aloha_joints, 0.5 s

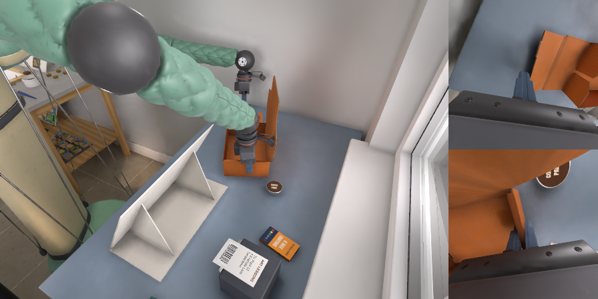R joints 75 26 -122 80 73 -48 72, 787 -144 39, 9 -1 -100, -11 -99 0, 9. L joints 29 28 -35 74 51 -83 13, 806 268 49, -3 -24 -97, -11 -96 25, 0. Torso joints 925. Base. Camera 695 -821 700, 1 77 -64, 100 -4 -4
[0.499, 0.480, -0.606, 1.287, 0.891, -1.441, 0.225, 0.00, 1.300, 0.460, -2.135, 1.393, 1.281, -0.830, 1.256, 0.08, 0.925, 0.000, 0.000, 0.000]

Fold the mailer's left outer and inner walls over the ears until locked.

[0.505, 0.436, -0.617, 1.228, 0.873, -1.405, 0.221, 0.00, 1.301, 0.460, -2.136, 1.392, 1.284, -0.831, 1.254, 0.00, 0.925, 0.000, 0.000, 0.000]
